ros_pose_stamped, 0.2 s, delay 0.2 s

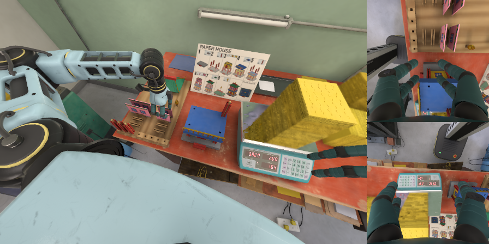R 302 -281 1196, 0 0 -100, -21 98 0, 112, tips 19 -66 131, 19 66 131, -19 66 131, -19 -66 131. L 362 242 1034, 0 -1 -100, 99 15 0, 36, tips 19 26 131, 19 -26 131, -19 -26 131, -19 26 131. Base. Head 25 60. Camera 113 28 1477, 45 21 -87, 43 -91 0
right_pose: {position: {x: 0.3018, y: -0.2814, z: 1.1956}, orientation: {x: 0.108, y: -0.994, z: -0.001, w: 0.001}}
right_gripper: {position: 0.1117}
right_thumb: {thumb_x: 0.0186, thumb_y: -0.0659, thumb_z: 0.1311}
right_index: {index_x: 0.0186, index_y: 0.0658, index_z: 0.1312}
right_middle: {middle_x: -0.0186, middle_y: 0.0657, middle_z: 0.1312}
right_ring: {ring_x: -0.0186, ring_y: -0.0657, ring_z: 0.1312}
left_pose: {position: {x: 0.3617, y: 0.2416, z: 1.0342}, orientation: {x: 0.651, y: 0.759, z: -0.004, w: 0.004}}
left_gripper: {position: 0.0365}
left_thumb: {thumb_x: 0.0185, thumb_y: 0.0265, thumb_z: 0.1312}
left_index: {index_x: 0.0186, index_y: -0.0262, index_z: 0.1311}
left_middle: {middle_x: -0.0186, middle_y: -0.0258, middle_z: 0.1312}
left_ring: {ring_x: -0.0186, ring_y: 0.0260, ring_z: 0.1307}
base: {forward: 0.0000, left: 0.0000, turn_left: 0.000}
head: {pan: 0.439, tilt: 1.047}

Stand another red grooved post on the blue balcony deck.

right_pose: {position: {x: 0.3017, y: -0.2813, z: 1.1957}, orientation: {x: 0.108, y: -0.994, z: 0.000, w: 0.001}}
right_thumb: {thumb_x: 0.0186, thumb_y: -0.0658, thumb_z: 0.1312}
right_index: {index_x: 0.0186, index_y: 0.0657, index_z: 0.1312}
left_pose: {position: {x: 0.3028, y: 0.3453, z: 1.0004}, orientation: {x: 0.651, y: 0.759, z: -0.002, w: -0.001}}
left_gripper: {position: 0.0364}
left_index: {index_x: 0.0186, index_y: -0.0265, index_z: 0.1311}
left_middle: {middle_x: -0.0186, middle_y: -0.0261, middle_z: 0.1313}
left_ring: {ring_x: -0.0186, ring_y: 0.0261, ring_z: 0.1306}
base: {forward: -0.0002, left: -0.0001, turn_left: 0.000}
